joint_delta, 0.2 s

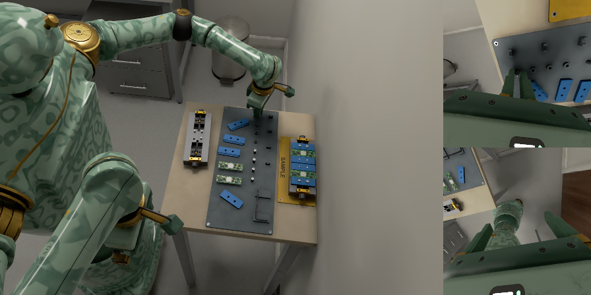R joints 136 54 -95 125 -99 120 -148, 348 -212 1155, 0 0 -100, 0 -100 0, 110. L joints 80 48 -78 78 110 -104 40, 557 341 879, -1 1 -100, -37 -93 -1, 12. Torso joints 307. Base. Camera 525 -419 1804, -6 55 -83, 99 13 1

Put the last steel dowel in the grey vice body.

L499500500500499501499500 B500500500
